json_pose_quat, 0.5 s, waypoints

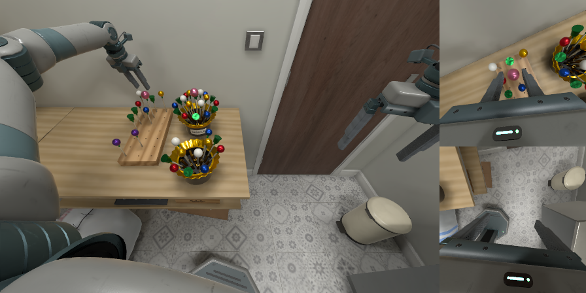R 504 -280 326, 0 0 -100, 0 -100 0, 128. L 762 617 237, 33 0 -94, 0 -100 0, 51. Base. Camera 131 23 643, 64 19 -75, 28 -96 0
{"right": {"position": [0.504, -0.280, 0.326], "rotation": [0.001, -1.000, 0.000, -0.001], "gripper": 0.128}, "left": {"position": [0.762, 0.617, 0.237], "rotation": [0.001, 0.986, 0.001, 0.166], "gripper": 0.051}, "base": [0.000, 0.000, 0.000]}

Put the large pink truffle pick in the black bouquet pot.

{"right": {"rotation": [0.002, -1.000, 0.000, -0.002]}, "left": {"position": [0.762, 0.617, 0.187]}}
